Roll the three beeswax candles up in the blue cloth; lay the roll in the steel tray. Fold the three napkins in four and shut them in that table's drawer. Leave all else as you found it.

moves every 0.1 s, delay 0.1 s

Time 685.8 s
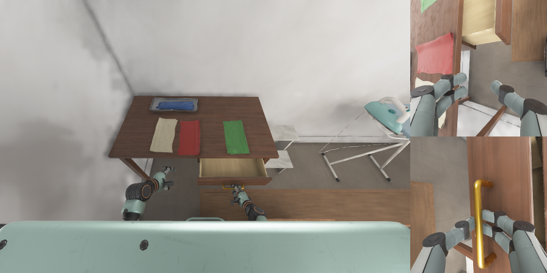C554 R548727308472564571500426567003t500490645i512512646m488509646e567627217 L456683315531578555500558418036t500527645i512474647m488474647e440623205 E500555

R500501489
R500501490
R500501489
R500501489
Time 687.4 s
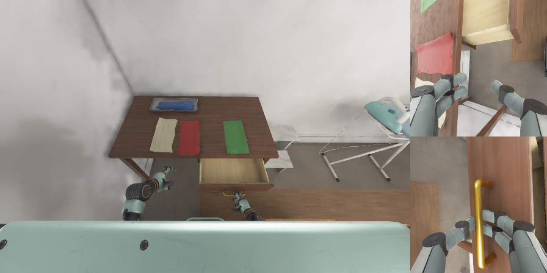C554 R548727298472564571500426567003t500490645i512512646m488509646e567625211 L456683315531578555500558418036t500527645i512474647m488474647e440623205 E500555

R500501488
R500501488
R500501488
R500501489
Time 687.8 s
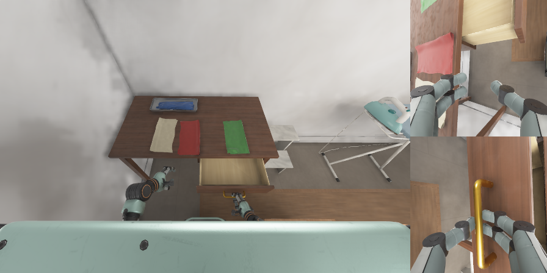C554 R548727296472564571500426567003t500490645i512512646m488509646e567625209 L456683315531578555500558418036t500527645i512474647m488474647e440623205 E500555

R500501489
R500501488
R500501488
R500501488
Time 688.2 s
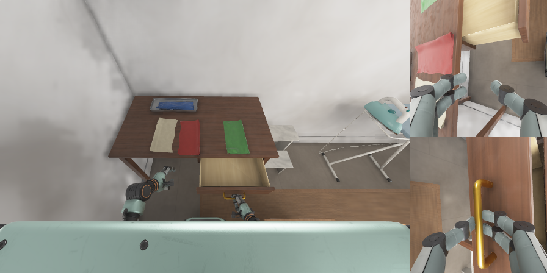C554 R548727293472564571500426567003t500490645i512512646m488509646e567624208 L456683315531578555500558418036t500527645i512474647m488474647e440623205 E500555

R500501488
R500501489
R500501489
R500501488
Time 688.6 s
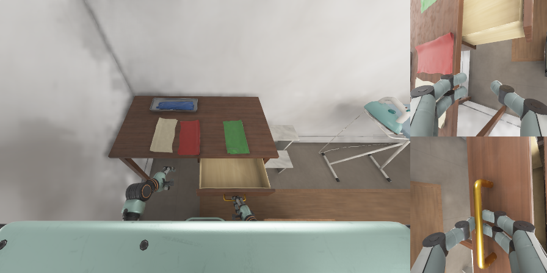C554 R548727291472564571500426567003t500490645i512512646m488509646e567624206 L456683315531578555500558418036t500527645i512474647m488474647e440623205 E500555

R500501488
R500501488
R500501489
R500501488
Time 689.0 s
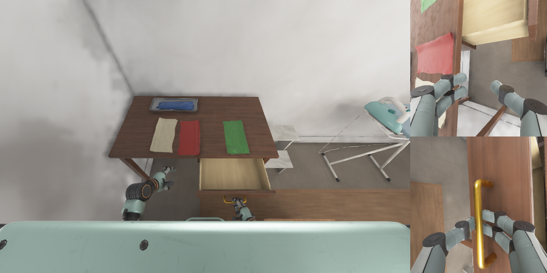C554 R548727288472564571500426567003t500490645i512512646m488509646e567623205 L456683315531578555500558418036t500527645i512474647m488474647e440623205 E500555

R500501489
R500501488
R500501488
R500501488
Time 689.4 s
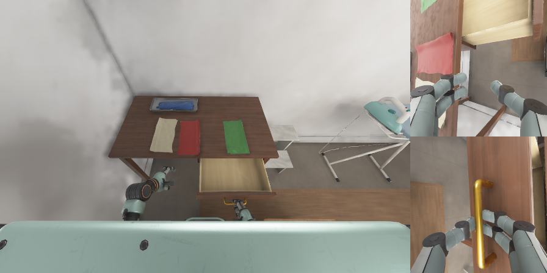C554 R548727286472564571500426567003t500490645i512512646m488509646e567622204 L456683315531578555500558418036t500527645i512474647m488474647e440623205 E500555

R500501489
R500501489
R500501488
R500501488
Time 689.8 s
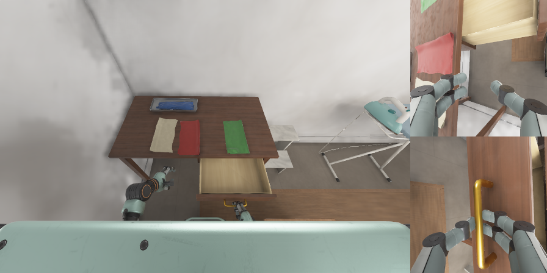C554 R548727283472564571500426567003t500490645i512512646m488509646e567622202 L456683315531578555500558418036t500527645i512474647m488474647e440623205 E500555

R500501488
R500501489
R500501488
R500501489
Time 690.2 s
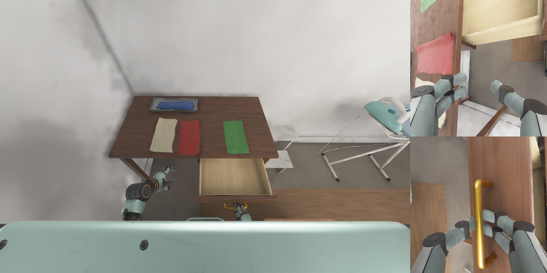C554 R548727281472564571500426567003t500490645i512512646m488509646e567621201 L456683315531578555500558418036t500527645i512474647m488474647e440623205 E500555

R500501489
R500501489
R500501488
R500501488
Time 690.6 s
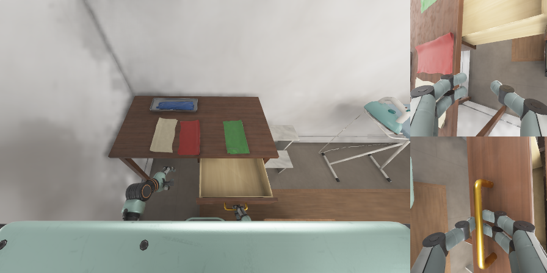C554 R548727278472564571500426567003t500490645i512512646m488509646e567620200 L456683315531578555500558418036t500527645i512474647m488474647e440623205 E500555

R500501488
R500501488
R500501488
R500501488
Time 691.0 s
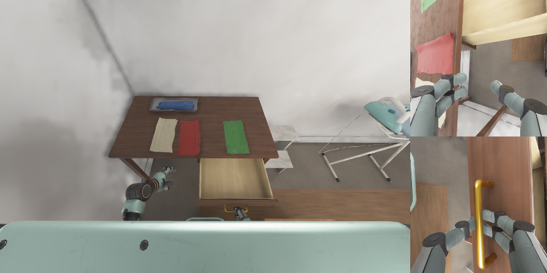C554 R548727276472564571500426567003t500490645i512512646m488509646e567620199 L456683315531578555500558418036t500527645i512474647m488474647e440623205 E500555

R500501488
R500501489
R500501489
R500501488
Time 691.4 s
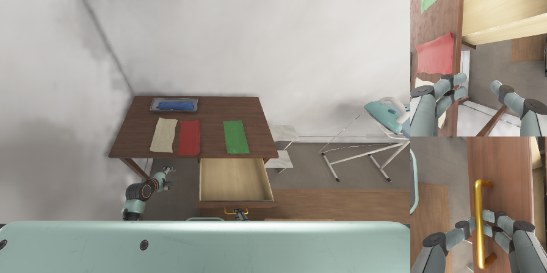C554 R549727273472564571500426567003t500490645i512512646m488509646e567619198 L456683315531578555500558418036t500527645i512474647m488474647e440623205 E500555

R500501488
R500501488
R500501488
R500501488
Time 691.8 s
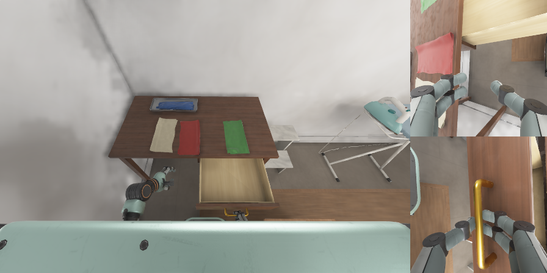C554 R548727271472564571500425567003t500490645i512512646m488509646e567618197 L456683315531578555500558418036t500527645i512474647m488474647e440623205 E500555

R500501489
R500501489
R500501488
R500501487
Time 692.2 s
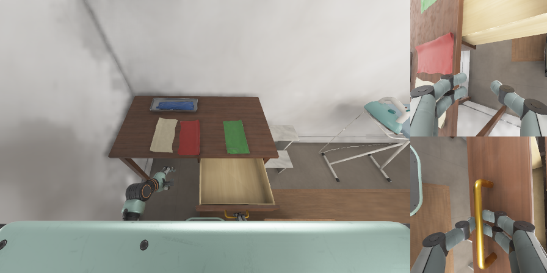C554 R549727269472564572500425567003t500490645i512512646m488509646e567618196 L456683315531578555500558418036t500527645i512474647m488474647e440623205 E500555

R500501488
R500501488
R500501488
R500501489
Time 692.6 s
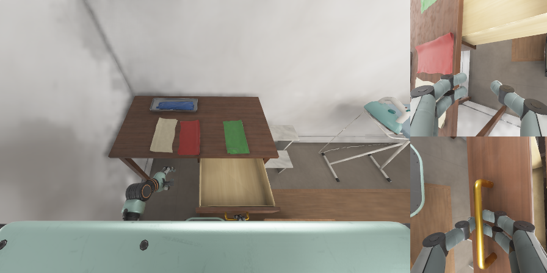C554 R549727266472564572500425567003t500490645i512512646m488509646e567617195 L456683315531578555500558418036t500527645i512474647m488474647e440623205 E500555

hold
hold
hold
B499500500
B497500500
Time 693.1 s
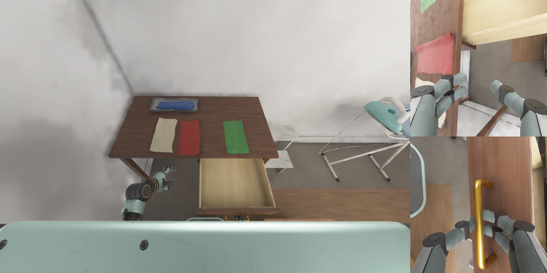C554 R549727265472564571500426567003t500490645i512512646m488509646e567617194 L456683315531578555500558418036t500527645i512474647m488474647e440623205 E500555

B494500500
B492500500
B489500500
B487500500
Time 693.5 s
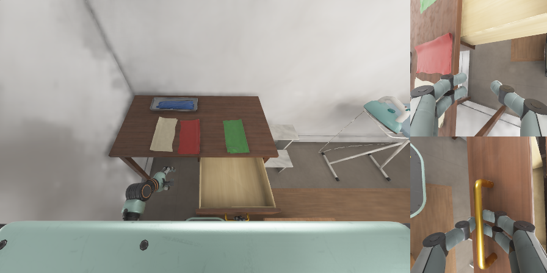C554 R549727265472564571500426567003t500490645i512512646m488509646e567617193 L456683315531578555500558418036t500527645i512474647m488474647e440623204 E500555

B486500500
B486500500
B486500500
B486500500
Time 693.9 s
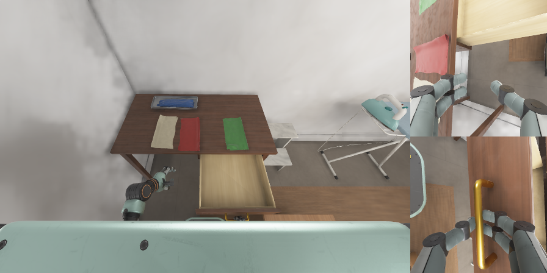C554 R549727265472564571500426567003t500490645i512512646m488509646e567617194 L456683315531578555500558418036t500527645i512474647m488474647e440623205 E500555

B487500500
B489500500
B492500500
B494500500
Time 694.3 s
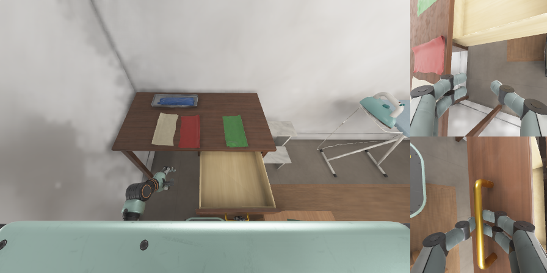C554 R549727265472564572500425567003t500490645i512512646m488509646e567617195 L456683316531578555500558418036t500527645i512474647m488474647e440623206 E500555

hold
hold
hold
R501501500500500500500 L501500500
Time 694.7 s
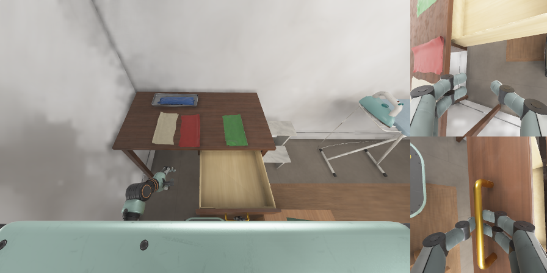C554 R549727265472564571500426567003t500491644i512512646m488509646e567617194 L456683315531578555500558418036t500527645i512474647m488474647e440623205 E500555

hold
hold
Rm500486493 L503501499
hold
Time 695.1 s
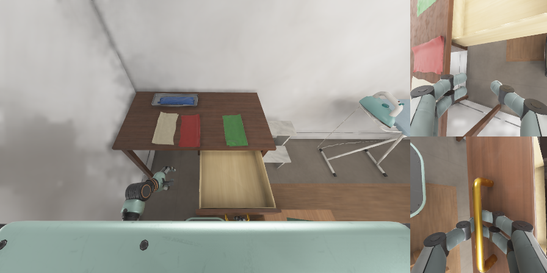C554 R549728266472564571500426567000t500492644i512509645m488503643e567618195 L456683315531578555500558418036t500527645i512474647m488474647e440623205 E500555

hold
Rt500515492i500489495m500493496
Rt500501500i500499500m500499500
Rt500499500i500501500m500501500
Rt500498500i500503500m500503500
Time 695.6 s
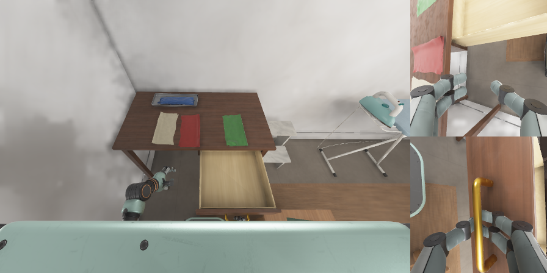C554 R549727266472564572500425567001t500489645i512510646m488504645e567617195 L456683315531578555500558418036t500527645i512474647m488474647e440623205 E500555

Rt500498499i500503499m500503499
Rt500495499i500507500m500509500
Rt500488499i500514500m500516500
Rt500488500i500511501m500517501
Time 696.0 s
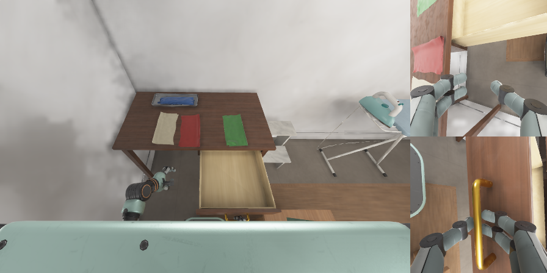C554 R549727265472564571500426567015t500483645i512517645m488514645e568617195 L456683316531578555500558418036t500527645i512474647m488474647e441623206 E500555

Rt500493501i500506501m500511502
Ri500501501m500503501
hold
hold
hold
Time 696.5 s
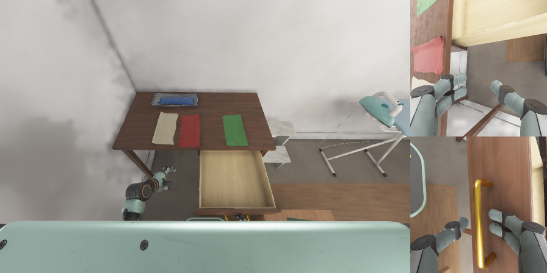C554 R549727265472564571500426567030t500476645i512523647m488523646e568617195 L456683316531578555500558418036t500527645i512474647m488474647e441623206 E500555

hold
R501501499
R502499495
R504497491
R506494487
R506491486 Lt500507500i500493500m500493500
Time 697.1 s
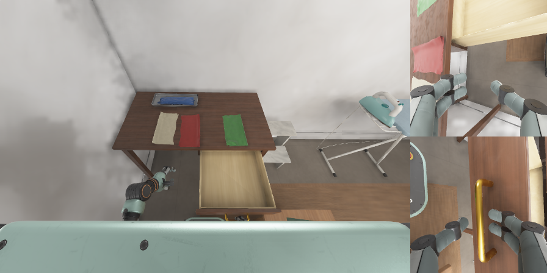C554 R550724262472564571500426567030t500476645i512523647m488523646e569615191 L456683316531578555500558418036t500527645i512474647m488474647e441623206 E500555

R505489488 L502501501501501499500
R504487493 L502501502502502498500
R502485498499499502500 L503501503502502498500
R501482500499497502500 L504500505502501498500
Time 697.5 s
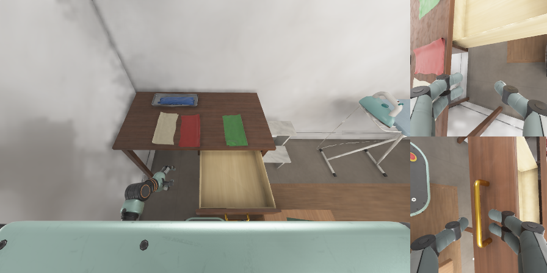C554 R552717258470564570500426568030t500476645i512523647m488523646e571609185 L457683317534575556500560420049t500534645i512467647m488467647e439623206 E500555

R501479501499497502500 L504500506501501498500
R501476501499498503500 L505500507501502498500
R500474502499498503500 L505501508502502498500
R500475501499498502500 L505501509
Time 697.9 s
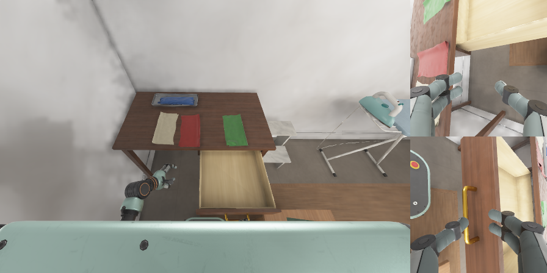C554 R551707259466565568500428569030t500476645i512523647m488523646e574602179 L458683319537573557500561421050t500534645i512467647m488467647e437624209 E500555

R500477501499497502500 L506500510501501499500
R500480505500498502500t500492500i500508500m500508500 L507500511501502498500
R500481511500498502500t500490500i500510500m500510500 L507500512502502498500
R499481519500498502500 L507500513
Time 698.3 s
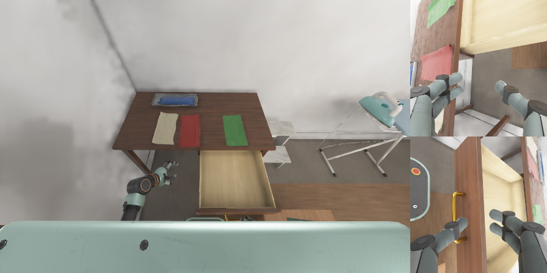C554 R550695263461565566499428570045t500468646i512530647m488530646e578597175 L460682325541571558500563422050t500534645i512467647m488467647e438625213 E500555

R498481530500498502500 L507500513501501499500
R497482539499498503500 L507499514501502498500
R497484544 L507500514501502498500
R497487545500499502500 L507500514502501499500
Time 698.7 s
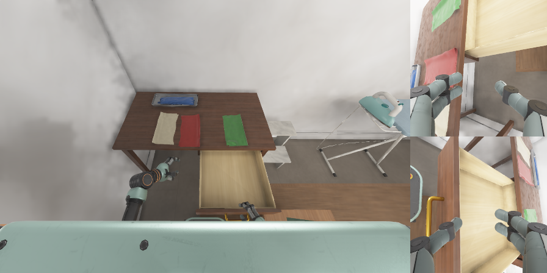C554 R548687280458564564500429570050t500466646i512533647m488533646e581601179 L462682331544569558500564423050t500534645i512467647m488467647e439627218 E500555

R497490544500499502500 L508500514501501499500
R497493541 L508499515501501499500
R497496537499499501500 L508499515501501499500
R496497536 L508499514501501498500
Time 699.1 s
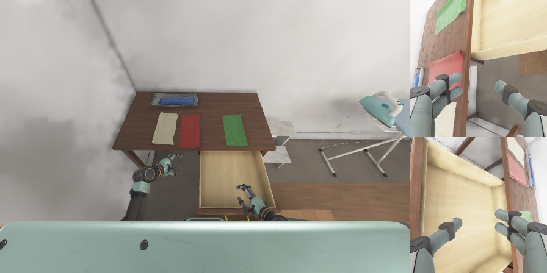C554 R546683298456564563499430571050t500466646i512533647m488533646e581611189 L465681337546567558500566425050t500534645i512467647m488467647e442629224 E500555

R495498537 L508499515501501498500
R495499537 L507499515501501499500
R495498538 L507500514501501499500
R495498539 L508499514501501499500
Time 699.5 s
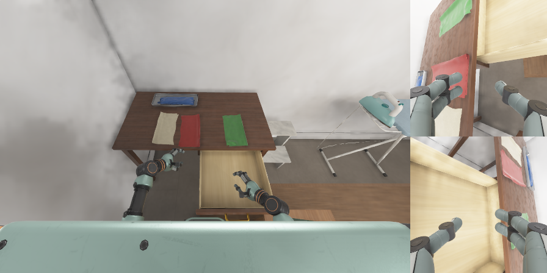C554 R544682315456564563500430571050t500466646i512533647m488533646e576620201 L468681344548565559500567425050t500534645i512467647m488467647e443630231 E500555

R496499538 L508499513501501499500
R496499538500500500500 L508499513501501499500
R495499537 L507499513501501499500
R495499536 L506499512501501499500
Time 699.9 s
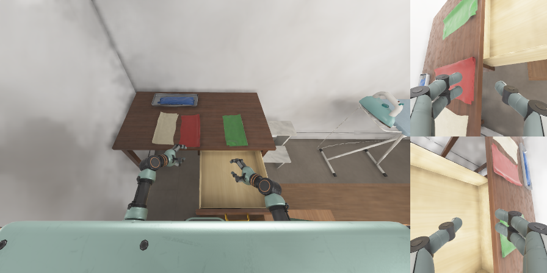C554 R541681332456564563500430571050t500466646i512533647m488533646e572627216 L470680350550564559500568426050t500534645i512467647m488467647e445630236 E500555

R496499536500500500500 L506499512
R496499533 L507499511501501500500
R496499531 L507499509501501499500
R497499528 L506499508
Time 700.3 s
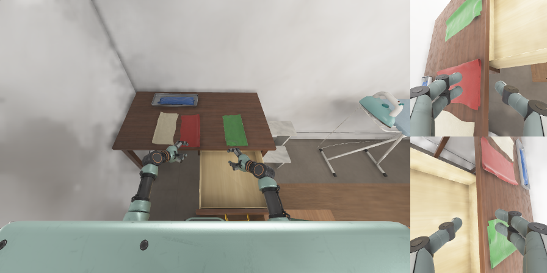C554 R539680346456564563500430571050t500466646i512533647m488533646e569630231 L472679355551562559500568427050t500534645i512467647m488467647e446630241 E500555

R497499526500500500500 L505500508501501500500
R497499525 L505499508501501500500
R498500522 L504499506501500499500
R499501516 L504500504
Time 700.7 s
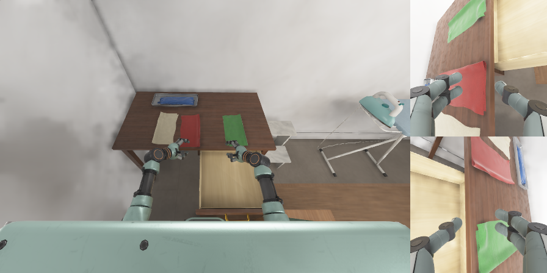C554 R537679357456564563500430572050t500466646i512533647m488533646e567630242 L474679358552561559500569428050t500534645i512467647m488467647e447630245 E500555

R500501507
hold
hold
hold
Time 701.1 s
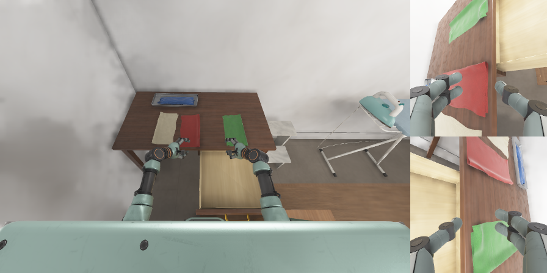C554 R537679359456564563500430572050t500466646i512533647m488533646e566630244 L474679359553561559501570428050t500534645i512467647m488467647e447630246 E500555

hold
hold
R502502498 L503500499
hold
L503500498
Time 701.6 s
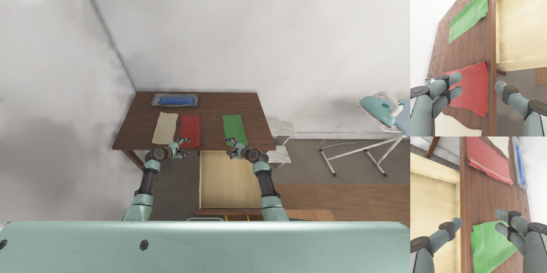C554 R537679359456565563500430572050t500466646i512533647m488533646e567630243 L474679359553561559501569428050t500534645i512467647m488467647e447630245 E500555

hold
L502500499
hold
B499496500
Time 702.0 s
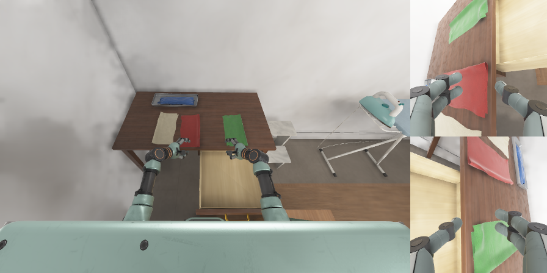C554 R537679359456564563500430572050t500466646i512533647m488533646e567630243 L474679359553561559501569428050t500534645i512467647m488467647e448630245 E500555

B499486500
B500471500
B501457500
R507503500499500501500 B500446500
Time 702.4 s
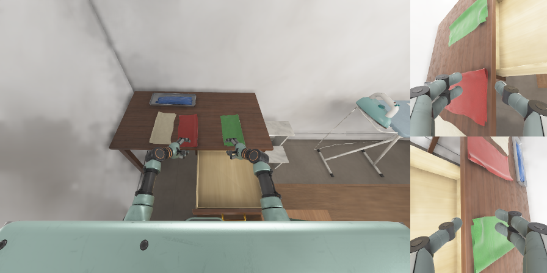C554 R539679359457565563500430572050t500466646i512533647m488533646e567630243 L476679359553561559501570428050t500534645i512467647m488467647e447630246 E500555

R506503500 B500442500
B500444500
B500449499
B500456499
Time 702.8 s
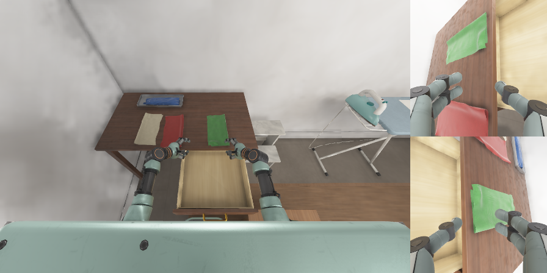C554 R531680359455564562501431572050t500466646i512533647m488533646e555631244 L468679359552562559500569428050t500534645i512467647m488467647e436631246 E500555

B500473500
B500490500
hold
hold
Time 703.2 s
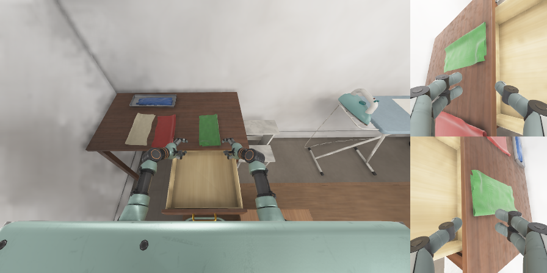C555 R531680359456565562500431572050t500466646i512533647m488533646e557631243 L468680359552561559501569428050t500534645i512467647m488467647e439630245 E500555

hold
hold
hold
hold
